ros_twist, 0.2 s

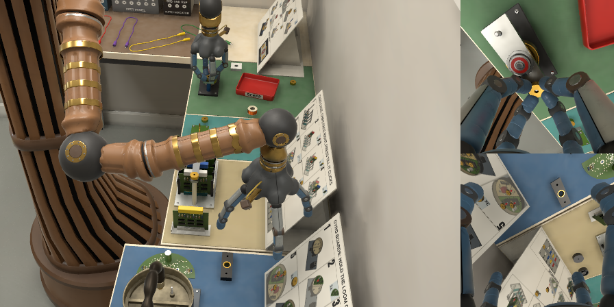R 445 -679 1013, 0 0 -100, 0 100 0, 195, tips 0 -110 179, 109 0 179, 0 109 179, -109 0 179. L 459 140 879, 0 0 -100, 100 -1 0, 15, tips 0 18 178, 18 -8 178, -7 -17 177, -16 7 177. Base. Camera 143 -1465 1973, 19 72 -67, 98 -21 5

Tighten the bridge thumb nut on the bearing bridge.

right_twist: {linear: {x: 0.000, y: 0.000, z: 0.000}, angular: {x: 0.00, y: 0.00, z: 0.00}}
right_gripper: {position: 0.195}
right_thumb: {thumb_x: 0.000, thumb_y: 0.000, thumb_z: 0.000}
right_index: {index_x: 0.000, index_y: 0.000, index_z: 0.000}
right_middle: {middle_x: 0.000, middle_y: 0.000, middle_z: 0.000}
right_ring: {ring_x: 0.000, ring_y: 0.000, ring_z: 0.000}
left_twist: {linear: {x: 0.004, y: 0.000, z: 0.000}, angular: {x: 0.01, y: -0.01, z: -0.02}}
left_gripper: {position: 0.000}
left_thumb: {thumb_x: -0.005, thumb_y: 0.015, thumb_z: 0.008}
left_index: {index_x: 0.009, index_y: -0.002, index_z: 0.008}
left_middle: {middle_x: -0.009, middle_y: -0.012, middle_z: 0.010}
left_ring: {ring_x: -0.011, ring_y: 0.008, ring_z: 0.010}
cmd_vel: {linear: {x: 0.000, y: 0.000}, angular: {z: 0.00}}
